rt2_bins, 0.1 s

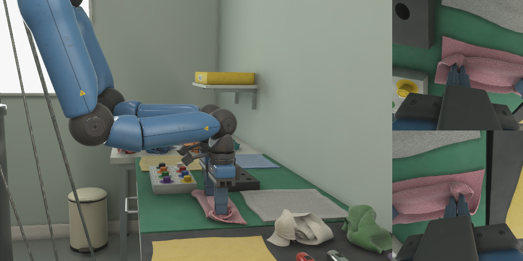R 491 -124 825, 1 0 -100, 0 -100 0, 7. L 496 28 824, 0 0 -100, 1 -100 0, 4. Base. Camera 246 -1070 1181, 18 97 -15, 98 -18 1

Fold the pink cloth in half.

0 128 128 129 128 128 128 134 128 128 128 128 128 128 255 128 128 128
